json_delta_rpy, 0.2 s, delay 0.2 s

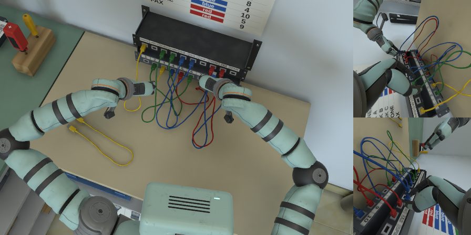R 624 72 248, 70 -4 -71, 5 100 0, 4, tips 13 27 104, 14 50 105, 6 38 53. L 533 265 243, 63 22 -74, -34 94 0, 14, tips 13 -21 105, 13 -58 106, 6 -36 62. Base. Camera 21 11 1219, 41 11 -91, 33 -94 3

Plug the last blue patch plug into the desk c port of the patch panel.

{"right": {"position": {"x": 15.3, "y": 11.5, "z": -19.7}, "rotation": {"roll": -0.1, "pitch": 0.2, "yaw": 0.5}, "grip": 0.00}, "left": {"position": {"x": 0.3, "y": 0.1, "z": -0.2}}}
